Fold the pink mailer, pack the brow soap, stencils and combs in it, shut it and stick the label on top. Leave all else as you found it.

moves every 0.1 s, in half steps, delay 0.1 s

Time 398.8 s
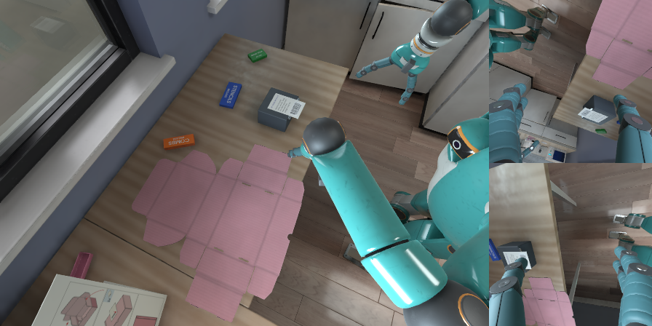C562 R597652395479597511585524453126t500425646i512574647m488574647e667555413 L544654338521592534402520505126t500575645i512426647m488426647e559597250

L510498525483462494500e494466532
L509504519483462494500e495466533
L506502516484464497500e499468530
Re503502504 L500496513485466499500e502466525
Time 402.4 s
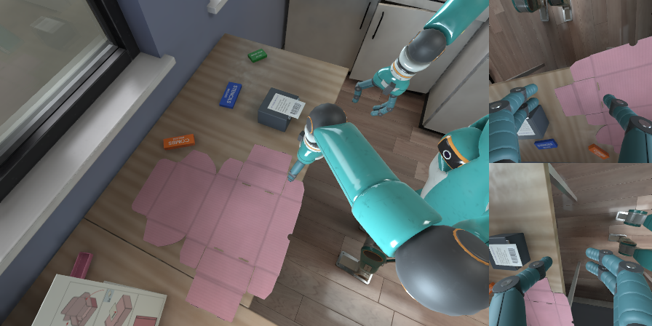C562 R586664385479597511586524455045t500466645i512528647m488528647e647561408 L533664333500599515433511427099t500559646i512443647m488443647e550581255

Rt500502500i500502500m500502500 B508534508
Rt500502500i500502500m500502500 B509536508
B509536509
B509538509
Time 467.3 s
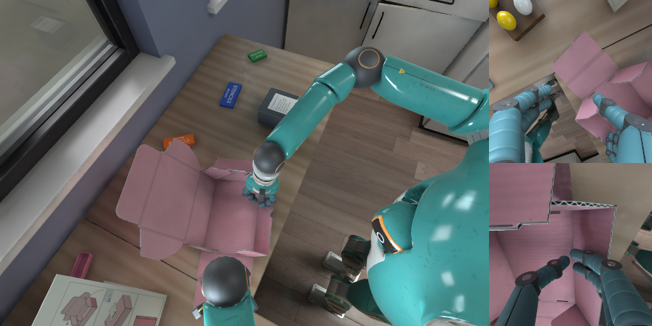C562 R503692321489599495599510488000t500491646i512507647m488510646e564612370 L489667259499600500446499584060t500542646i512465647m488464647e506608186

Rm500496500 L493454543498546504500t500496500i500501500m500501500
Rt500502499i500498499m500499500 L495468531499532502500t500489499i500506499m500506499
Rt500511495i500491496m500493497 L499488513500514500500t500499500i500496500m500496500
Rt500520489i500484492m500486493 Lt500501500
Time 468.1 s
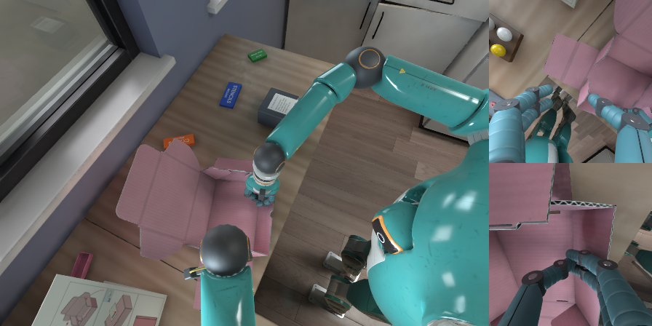C562 R503692321489599495599510488000t500500643i512502645m488504645e565612370 L488658268497600499477500597053t500536645i512466646m488465646e502607194

Rt500500499i500499499m500501500
Rt500497500i500501500m500502501 Lt500501500i500498500m500499500
R503472499t500493501i500505501m500506501 L489502504504492491500t500510500i500490500m500491500
R505430494t500478503i500520503m500520503 L473504511514478475500t500518500i500482500m500482500
R508404493500504500500t500469503i500534502m500530502 L460504514521470464500t500524500i500475500m500475500
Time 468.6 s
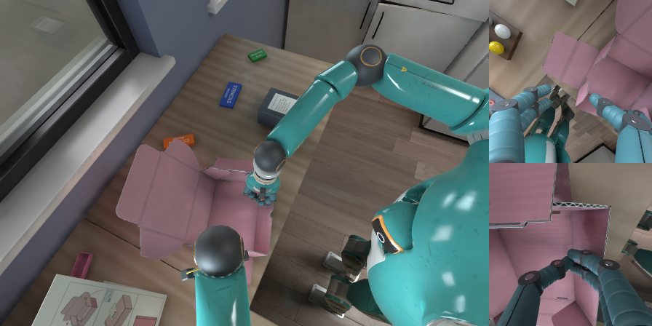C562 R503685321489599495599510487001t500491644i512508647m488510646e565608371 L485659269505600504469498595069t500544646i512458646m488458646e502608195

R510408493499510497500t500466501i500529501m500529501 L457506515522468462500t500528500i500473500m500474500
R506428501502528492500t500476499i500524499m500522499 L457508515522466462500t500528498i500476499m500476499
R505456504503550488500t500487499m500512499 L457508515520468461500t500527492i500473492m500472492
R502470505502562486500i500507499 L458508514520468463500t500525486i500472486m500471486
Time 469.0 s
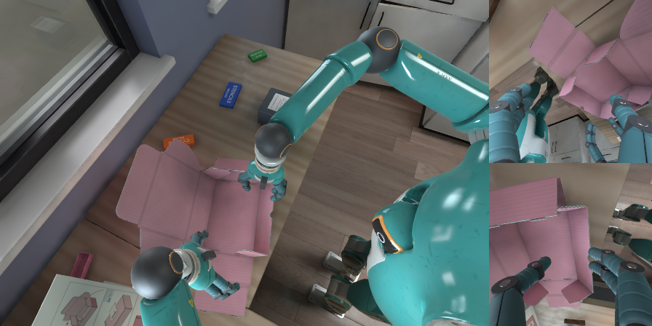C562 R505670321492600497596507473061t500459646i512537648m488538647e567600370 L478660272527594521449496586126t500574645i512430646m488430646e500612196

R501472507503566484500t500499500 L458508514521468464500t500525482i500471483m500471483
R502480505503548488500 L471504511517476473500t500519485
R503492504503522495500t500501500i500499499m500500499 L487502505508488488500t500510491
Rm500499500
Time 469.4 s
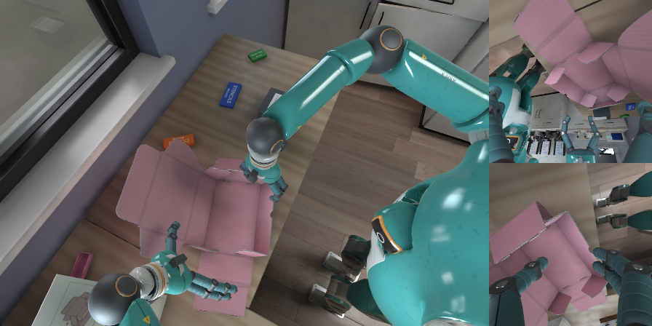C562 R506665322500600500578500438068t500457645i512542647m488542647e566596366 L471661275542582539432500573126t500601627i512400630m488400630e498618199

hold
hold
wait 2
R500502500
hold
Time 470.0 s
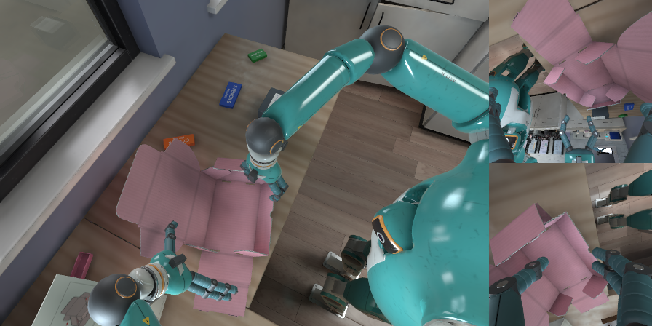C562 R506665322500600500578500437066t500458646i512541646m488541647e566596365 L471661275542582539432500573126t500602626i512398629m488398629e498618199

hold
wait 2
B501497504
B504492511
R500500500 B507487519
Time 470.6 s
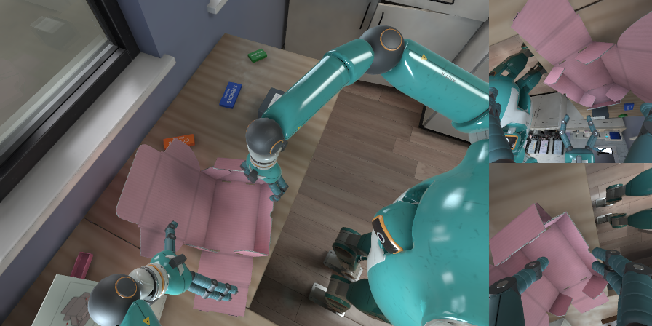C562 R506665322500600501578500438066t500458646i512541646m488541647e565596366 L471661275541582540431500573126t500602626i512398629m488398629e500618199

B509482526
B511478532
B513474538
B515470543
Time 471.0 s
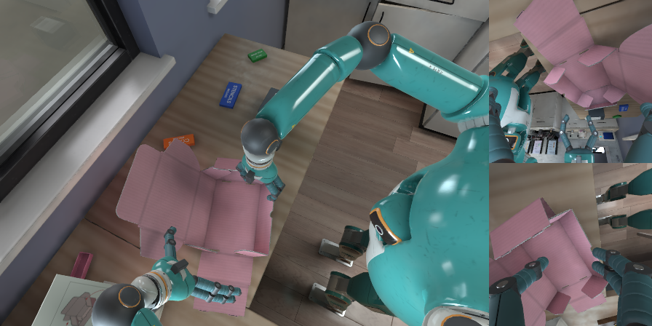C562 R503665322500600500583500445066t500458646i512541646m488541647e557596371 L472661272538582543425500567126t500602626i512398629m488398629e508618199

B517468547
B518466550
B518465552
B519464553
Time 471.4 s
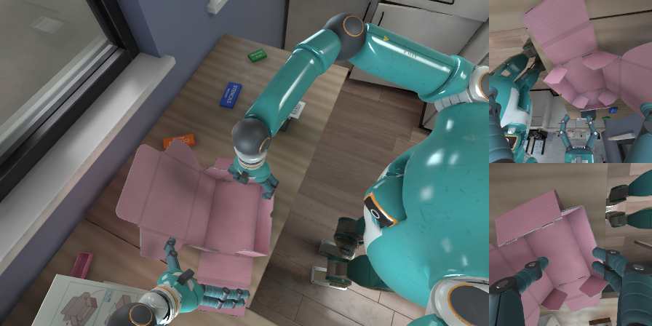C562 R498665322500600501590500457066t500458646i512541646m488541647e544596379 L475661268531582548416500555126t500602626i512398629m488398629e521618201

B519465552
B518465551
B517467548
B516469546
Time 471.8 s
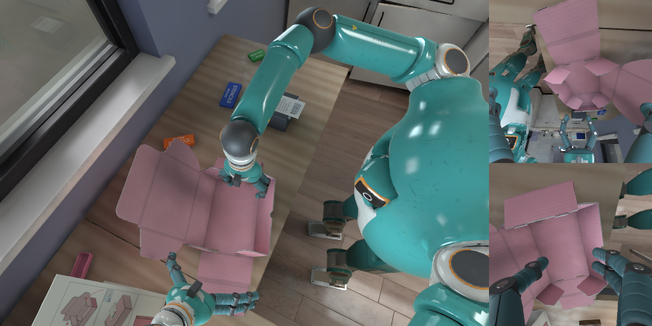C562 R492665321500600500596500472066t500458646i512541646m488541647e529596384 L478661264523582552409500541126t500602626i512398629m488398629e534618205

B515472542
B513475536
B511479530
B508484524
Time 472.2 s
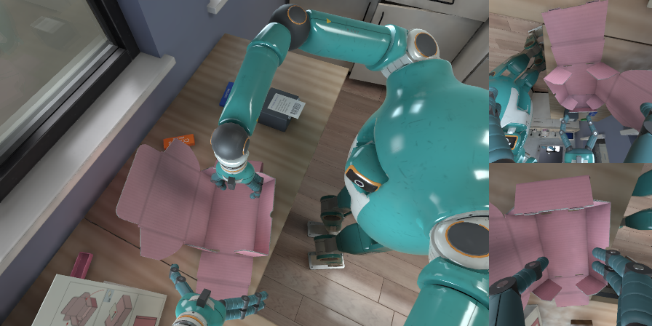C562 R488665319500600500599500484066t500458646i512541646m488541647e518596386 L481661262517582555405500530126t500602626i512398629m488398629e543618209

B505489517
B503494509
hold
hold
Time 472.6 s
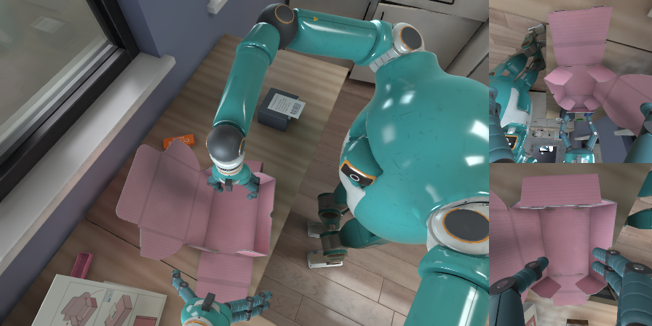C562 R487665319500600500599500488066t500458646i512541646m488541647e515596387 L482661261515582555403500526126t500602626i512398629m488398629e546618210

hold
hold
R499500502
hold
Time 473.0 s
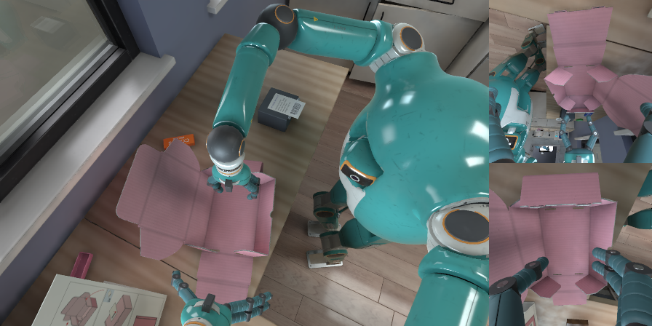C562 R487665318500600500599500488066t500458646i512541646m488541647e515596387 L482661260515582555403500526126t500602626i512398629m488398629e546618210

hold
hold
R492544498 L488540501520500494500
R485588495 L477580502543500489500
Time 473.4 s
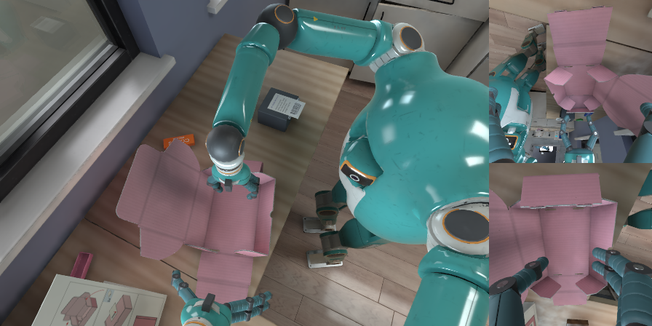C562 R486668318500600500599500488066t500458646i512541646m488541647e515598386 L481663261516579560403499526126t500602626i512398629m488398629e545620210

R485606495 L471604504551500486500
R491594496 L472590503547500489500
R498588499 L486554502529500494500
R504584502 L496520503
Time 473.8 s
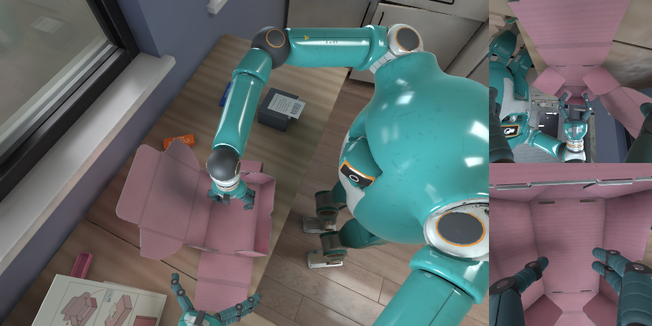C562 R484687318500600501599500488066t500458646i512541646m488541647e512607384 L476680262522556580403500526126t500602626i512398629m488398629e539635216

R502568501
R500550500
R500526500
hold
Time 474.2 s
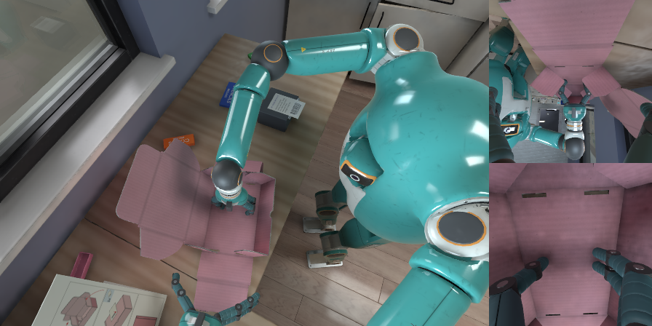C562 R484699318500600500599500488066t500458645i512541646m488541646e512616383 L477681262521554581403499526126t500602626i512398629m488398629e538638218

R500514500500500500500
hold
Ri500500501
hold
L496496498
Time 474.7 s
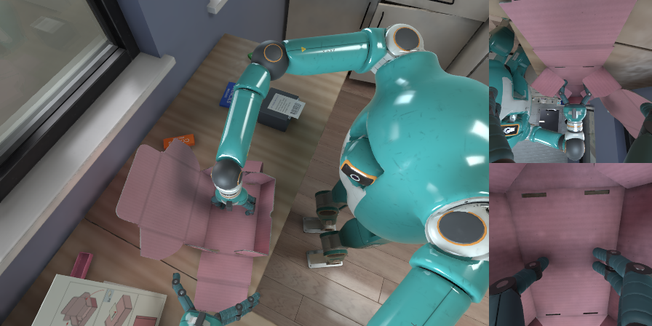C562 R484699318500600500599500488066t500458645i512541646m488541646e512616383 L477681262521555581403500526126t500602626i512398629m488398629e538638218

hold
Rt500499501
L498498499
Ri500500501
hold
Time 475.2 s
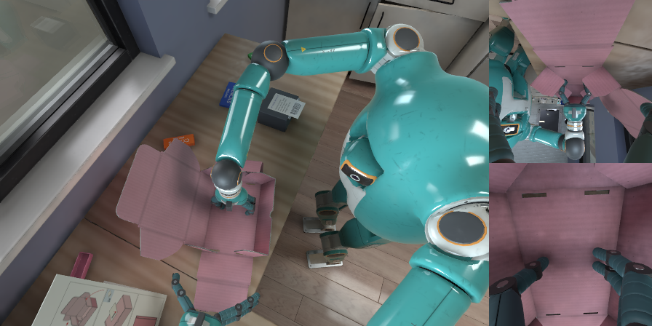C562 R484699318500600500599500488066t500458646i512541646m488541646e512616383 L477681262521555581403500526126t500602626i512398629m488398629e538638218

L491520509501502498500
L483556527501504498500
L479574545499506497500
L484568554500506496500
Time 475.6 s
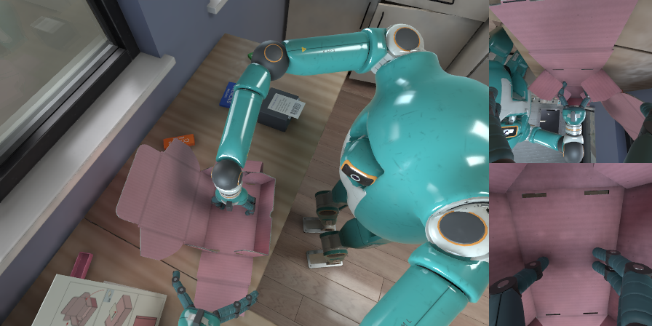C562 R484699318500600500599500488066t500458646i512541647m488541647e512616383 L475688266524554581404501528126t500602626i512398629m488398629e533643225

Rt500498500 L493546557499504493500
L503522559498500490500
L513506552
Rm500499500 L523500541499500502500
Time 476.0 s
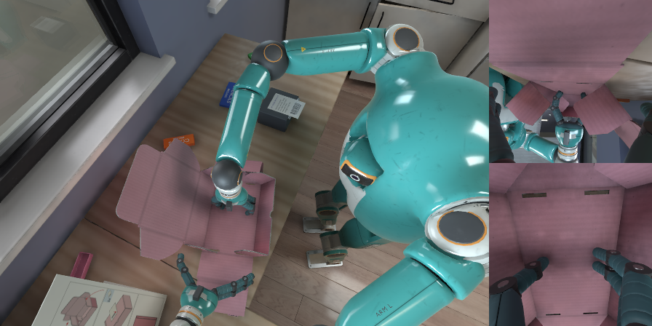C562 R484699318500600500599500488066t500458646i512541647m488541647e512616383 L475696279528553580405506530126t500602626i512398629m488398629e531647229

L532500522501500516500
L540500503504500533500
L540498505505492536500
L526498519505480522500
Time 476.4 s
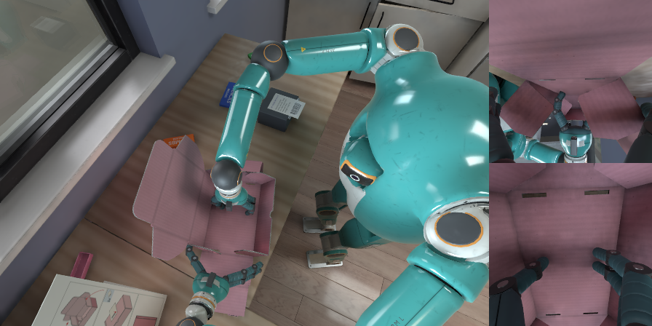C562 R484699318500600500599500488066t500458645i512541647m488541647e512616383 L482697282519556581405491529126t500602625i512398629m488398629e543646216

Rt500498500 L513498524506478507500i500510506m500510506
L504498515504486497500i500513508m500513508
L497498505501496494500i500513508m500507505
L496500505500500491500i500512508m500496497
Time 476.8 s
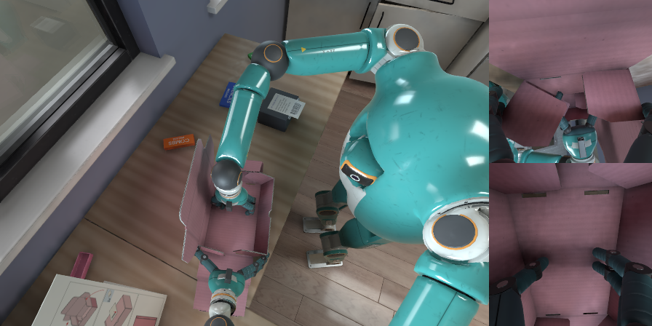C562 R484699318500600500599500488066t500458645i512541646m488541646e512616383 L484696286506554584402486516126t500602625i512408635m488406634e548646211

L494500504500500491500i500513508
L492498503500500491500t500495504i500503502m500506504
Rm500499501 L491498500498500490500t500485510i500510503m500519510
Rt500498501 L488498501498502490500t500474515i500519506m500525513
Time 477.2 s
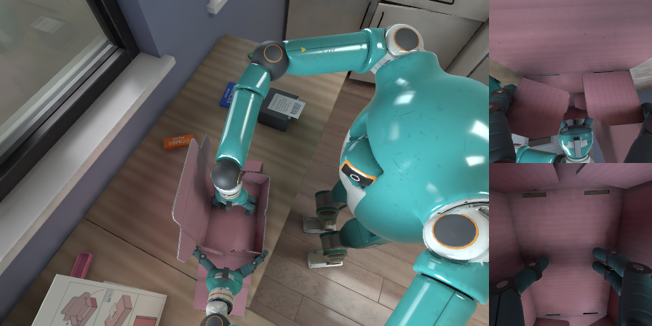C562 R484699318500600500599500488066t500458645i512541646m488541646e512616383 L483695286509554583402492516126t500601626i512416640m488405633e546646213

L490500502498502490500t500473514i500524507m500522510
Ri500501501 L490500502500502491500t500475512i500527508m500516506
L493500501500502491500t500468514i500537510m500528509
Lt500469513i500537510m500528509
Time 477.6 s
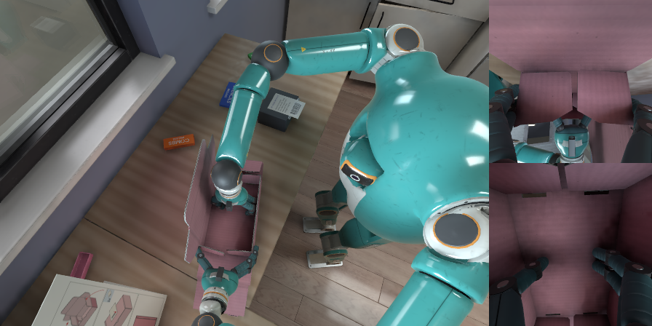C562 R484699318500600500599500488066t500458646i512541647m488541647e512616383 L482695286512555583401497517126t500587635i512423642m488423643e543646215

Lt500470513
Ri500502501 L496500503t500472512i500535509m500525508
Rt500499500 Lt500472512i500533508
Lt500473512i500532508m500523507
Lt500470512i500534508m500526507
Ri500503501m500501500 Lt500470512
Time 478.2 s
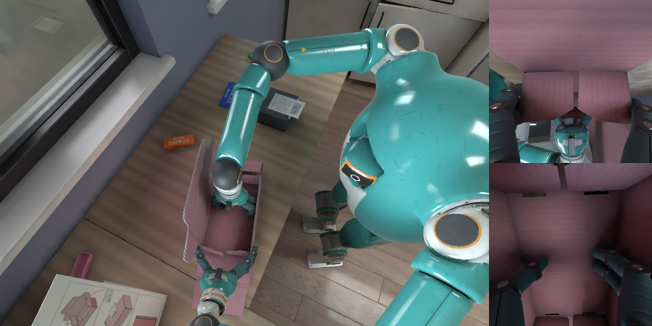C562 R484699318500600500599500488066t500457646i512540647m488540647e512616383 L482695286513555583402497518126t500590636i512424646m488425645e543646216

Lt500473511i500531507m500524506
R502506501t500504500i500495500m500495500 L496502503t500477510i500529507m500521506
R500492500500500500500t500505500 L497506501501500498500t500480510i500527507m500520506
R500462500499502502500 L498506499500500500500t500481510i500526507m500519506
R501424498t500505500 L499506497t500482509i500525507
R503406499501500503500t500512498i500491498m500491498 Lt500483508i500523506m500517505
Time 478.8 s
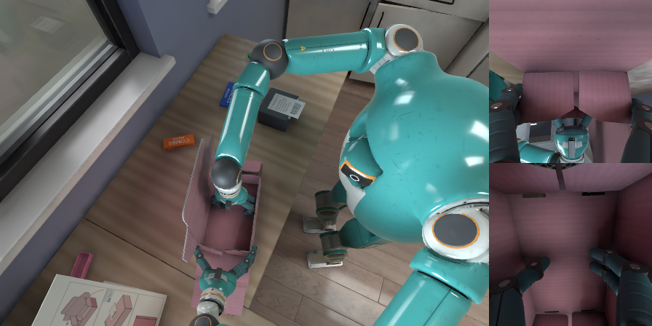C562 R484693318500600500599500487058t500461646i512536647m488536647e512611384 L481695286514554583402497518126t500592635i512425646m488426646e543646216

R503404499501498503500t500502500i500499500m500499500 Lt500485508i500519505m500514504
R505406509499498506500i500501500 Lm500513504
R510416527499496513500 Lt500483509i500520506m500515505
R513434552496492522500m500502500 Li500521506m500516505
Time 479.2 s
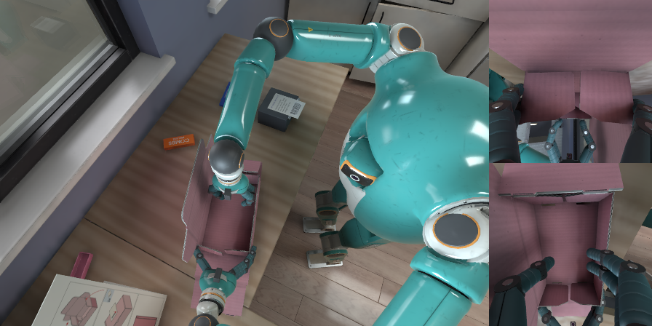C562 R485673319495600500599505488051t500465646i512534646m488534647e514598390 L481695286514554583402498518126t500592634i512426646m488427646e543646216

R516464578494486532500
R518484593493482539500e532450616 Lm500517505
R519494597492480540500e539462620 Lt500482510i500522506m500518506
R512504596490480540500e541486616
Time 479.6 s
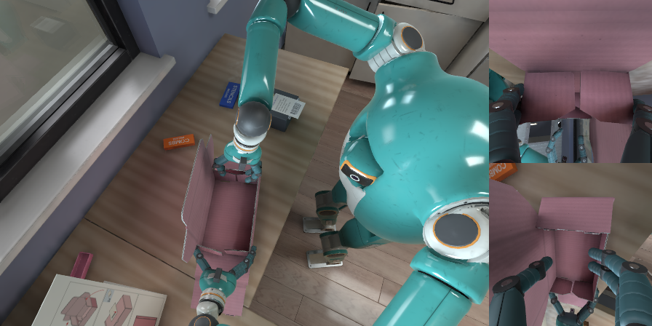C562 R488665333474596494596526496054t500464646i512535647m488535647e519589407 L481695286514554583402498518126t500592634i512426646m488427646e543646216

R502520596491482538500e539510615
R490530592493482539500e540528609 Lt500482510m500518505
R480538590492480540500 Lt500483509i500519505m500517504
R482528567492484532500
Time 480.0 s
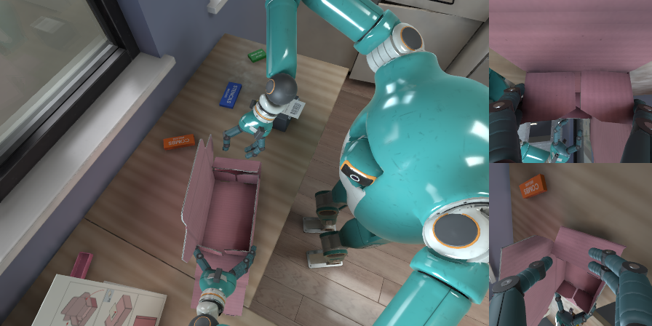C562 R488668354448584483584554506054t500464646i512535647m488535647e528590432 L481695286514554583402498518126t500593634i512427647m488428647e543646216

R492516532 Li500517505m500514504
R497504505500498504500 Lt500484509i500516504m500513504
R497500496 Lt500481510i500518505m500515505
Li500519505m500517505
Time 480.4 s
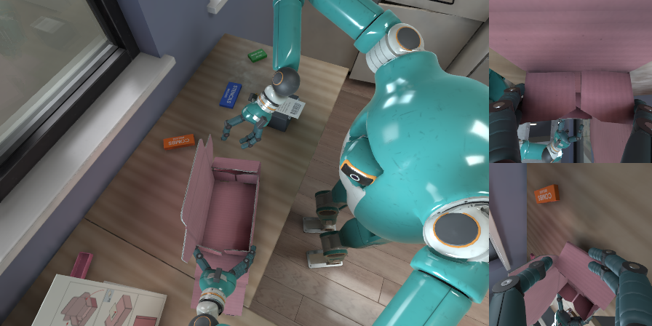C562 R486671363438575476575566510054t500464646i512535647m488535647e533596444 L481695286514555583402498518126t500594634i512427647m488428646e543646216

R494518499500500504500 Lt500491506i500510503m500509503
R485550495498500514500e475548493 L498506499t500501500i500500501m500501500
R479568492498498519500e469566490 Lt500502499i500498500m500499500
R481564493496498518500e477568493 L496504498t500502498i500497499m500498500
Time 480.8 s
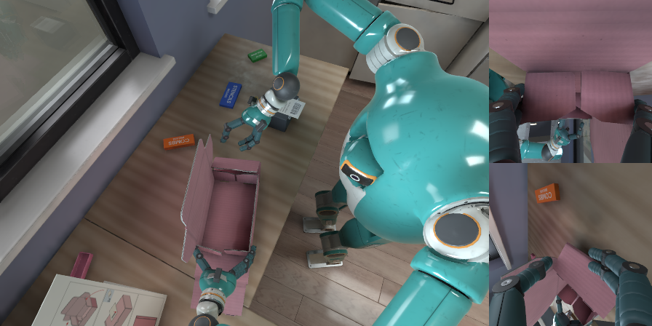C562 R484676362434571476571569510054t500464646i512535647m488535647e531601443 L481695286514555583402498518126t500595633i512426647m488427646e542646216

R486552493497498516500e489580506 Lt500503497i500497498m500497499
R490536489500496513500e495582511 Lt500504495i500491493m500491495
R492504479505490509500e495540497 Li500488492m500485490
R496480467514480507500 Lt500501498m500485490
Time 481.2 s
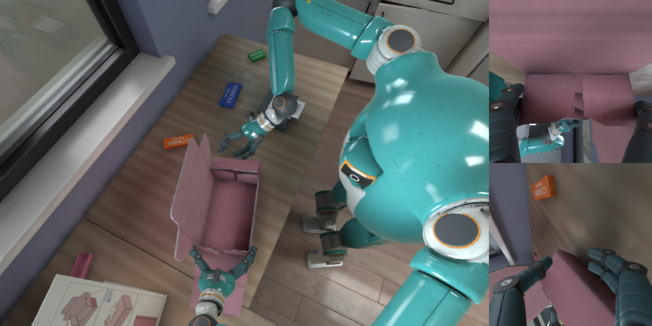C562 R480687360427563473562578512054t500464646i512535647m488535647e527618442 L481695286514555583402498518126t500599628i512420643m488420643e542646216

R500476462527466508500 Lt500500499i500500501m500498499
R502482463535454510500 L500502500t500493505i500511506m500518509
R501484465537450511500e488444468 Lt500484511i500522509m500533514
R501488465537450511500 Lt500473515i500529509m500539513
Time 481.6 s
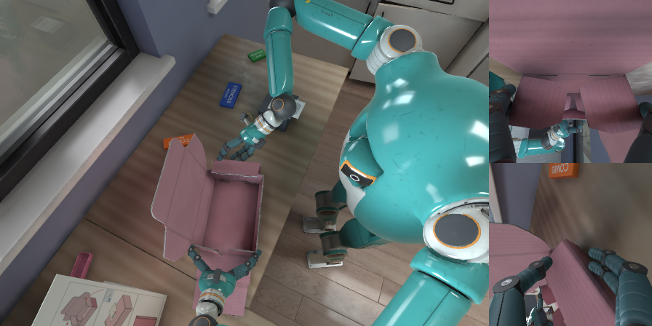C562 R480682352431564467549575544054t500464646i512535647m488535647e524608436 L481695285514555583402498518126t500598628i512419643m488416640e542646216

R502490463537450511500 Lt500479511i500521506m500525508
R502496463538450509500 Lt500480510i500517505m500520506
R502508463537452511500e487452443 Lt500487508i500509504m500513505
R502512468527462508500m500497500e488466450 Lt500493505i500504503m500509504
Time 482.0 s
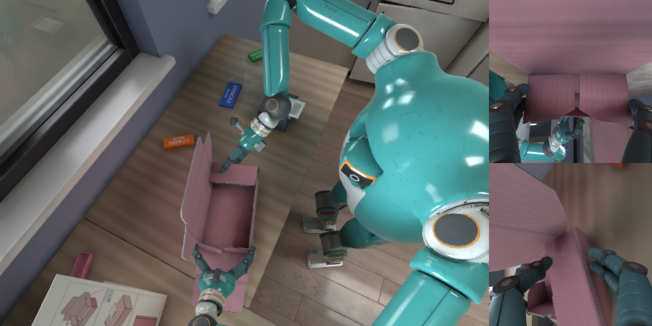C562 R480681344439570462522560577056t500464646i512535647m488538647e522598427 L481695285514555583402498518126t500590634i512430647m488428646e542646216

R500508480514480504500m500495500 Lt500496503i500502501m500507503
Rm500494500 Lt500498501i500501500m500506502
Rm500493500 Lt500499501i500499500m500505502
Lt500499501i500499500m500504502
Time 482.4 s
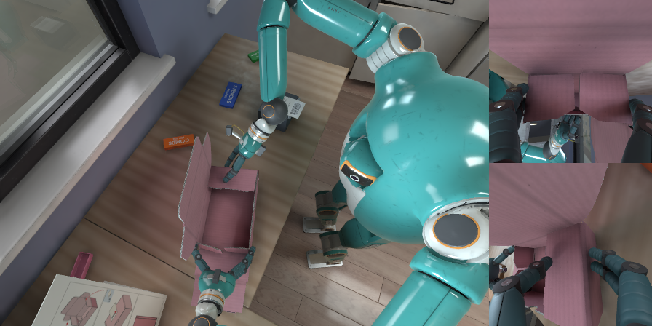C562 R481682341442572461509553585055t500464646i512535647m488537647e521596423 L481695285514555583402498518126t500592634i512429647m488427647e542646216

hold
Rm500495500
R498502499504500497500 Lm500503501
R494508495522496490500m500496499 Lt500499500m500501500
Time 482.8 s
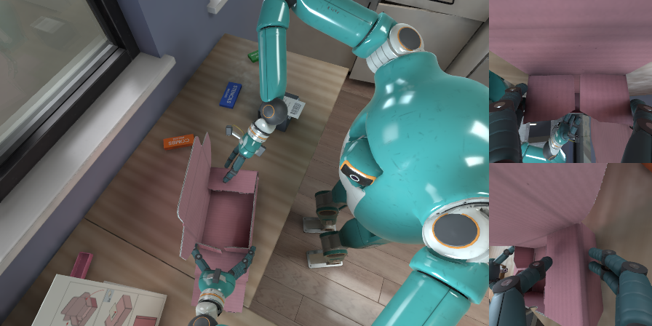C562 R481682341442572461509553584054t500464646i512535647m488535647e521595423 L481695285514555583402497518126t500593634i512428647m488426647e542646216

R487514490541494484500 Lt500501500i500499500m500499500
R485518484551496486500 Lt500502498i500498499m500498499
R489522486551500491500t500505500i500496500m500498500 Lt500503497i500496498m500497498
R493524492545500494500i500495500m500500501e505480381 Lt500504496i500495497m500496497
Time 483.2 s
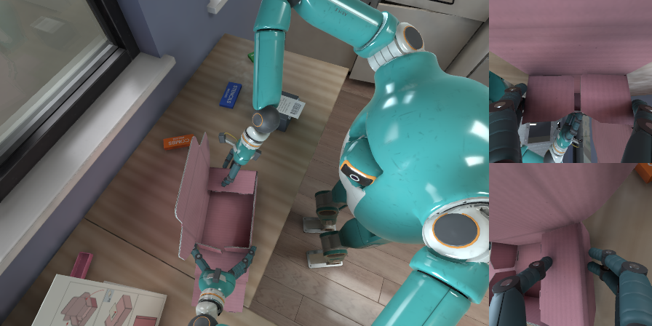C562 R478686339451585483510525596053t500464646i512535647m488533646e520583398 L481695285514555583402498518126t500595632i512427647m488424646e542646216

R496524500537500495500t500500499 Lt500505495i500485490m500485489
R498522504525500498500t500498500i500495500 Lt500504496i500486491m500484489
R499522506514500498500t500507498i500496499m500495499 Lm500485489
R498520508t500517497i500490498m500489498 Lm500494496
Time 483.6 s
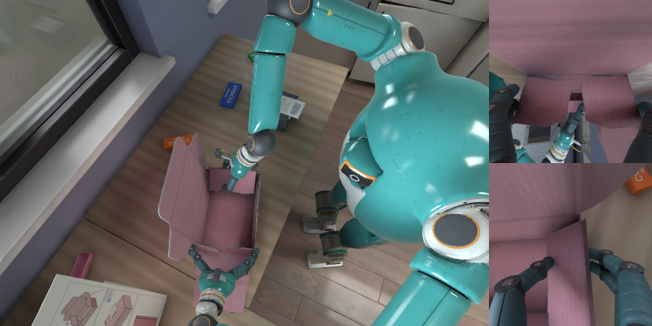C562 R478690339453588504511502599049t500466645i512530647m488533647e520584385 L481695286514555583402498518126t500600627i512414639m488410636e542646216

R501518507502500496500t500512498i500495499m500493499 Lt500498502m500501500
R501518507503500495500t500506499 Lt500495505m500503502
R500520509503500493500t500505499i500496499 Lt500493506i500499499
R502522510505502494500 Lt500493506
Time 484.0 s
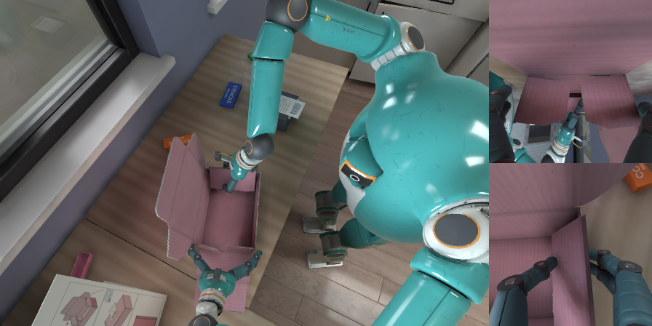C562 R478693340455589505511500599039t500472644i512528646m488528646e520585385 L481695286514555583402497518126t500599628i512411637m488408635e542646216

R501524512505502494500t500502501i500497500m500499500 Lt500493506
R501528512506500492500t500503500i500499500 Lt500493506
R502528514508500493500 Lt500493505
R502524514 Lt500494504
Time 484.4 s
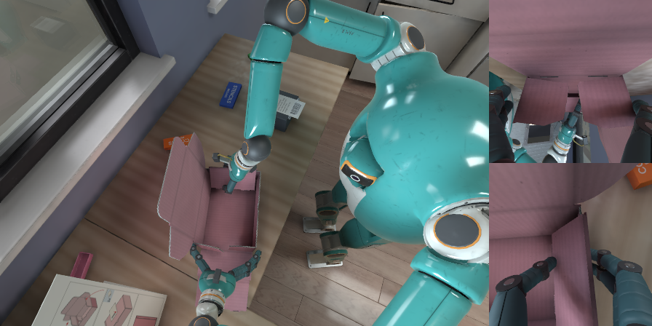C562 R478695340459591507511497599041t500471644i512528646m488528646e519587385 L481696285513554583402497517126t500594633i512410636m488410636e542646216

R499522515
R500522518 Lt500495503
R500520520
R499520517501502498500 Lt500497502
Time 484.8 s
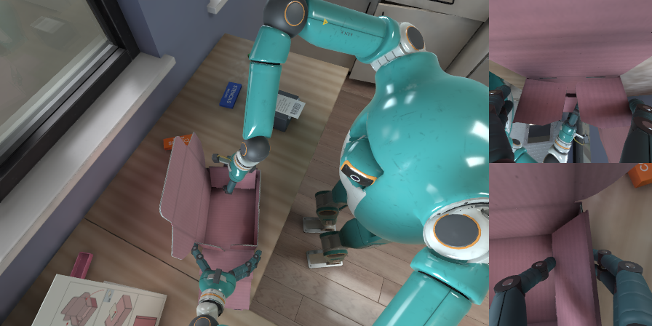C562 R478695341459591507510497599042t500470644i512528646m488529646e518588385 L481696285513554583402497518126t500591635i512410636m488410636e542646216

R499518517498502499500
R500516518496502498500
R499514515496500498500 Lt500499500
R500514513496502498500 Lt500501499
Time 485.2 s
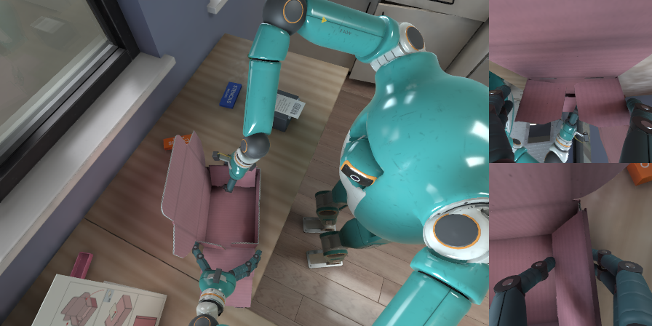C562 R478696343459591504511501599042t500470644i512528646m488529646e518587388 L481696286514555583402498518126t500589636i512410636m488410636e542646216

R501512512496502498500t500506500 Lt500503498
Re499502502
R500512509 Lt500501499
Ri500499500
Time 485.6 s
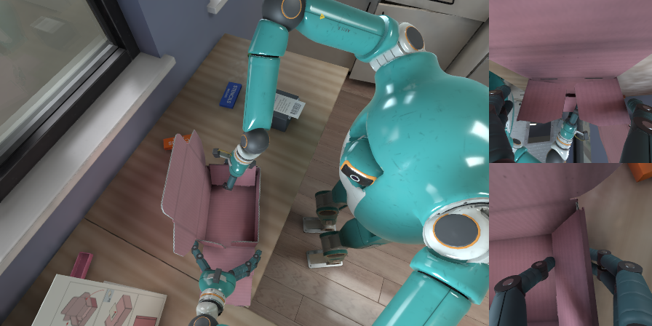C562 R478696343459591500511504599042t500469645i512528646m488529646e518587390 L481695286514555583402497518126t500591635i512410636m488410636e542646216

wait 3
L499502502
L499504502
hold
hold
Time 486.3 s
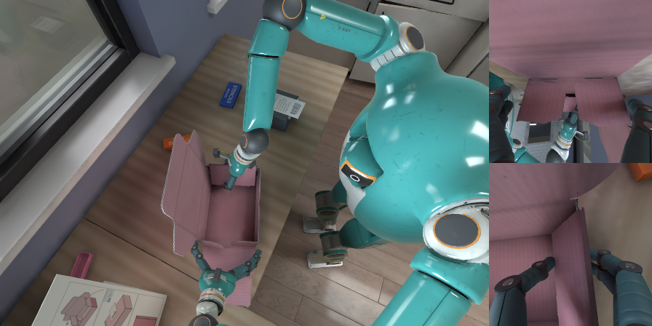C562 R478696343459591501511504599042t500469645i512528646m488529646e518587390 L481696286514555583402497518126t500591635i512410636m488410636e542646216

L499500502
hold
L501500503499494497500t500505496i500495497m500495497
L502500505500486496500
L501500512500486496500
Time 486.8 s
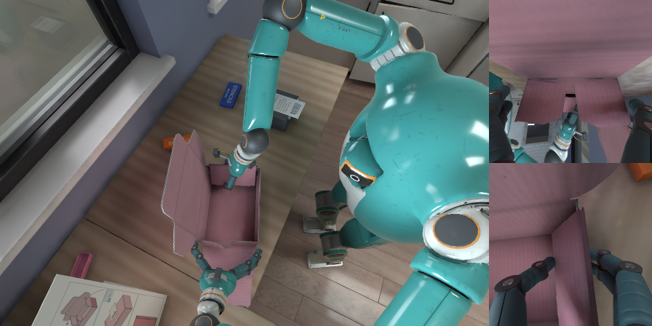C562 R478696343459591501511504599042t500469645i512528646m488529646e518587390 L481696286510555583401499513126t500594632i512407634m488407634e544646215

L501500522501490498500t500502499
R499508506502500501500t500503500m500499500 L502502529500494500500
R500502504501498503500t500499500i500499500m500499500 L501502531500496500500
R501496503503496504500t500498500i500502500m500502500 L500500524500496500500t500493506i500509506m500509506
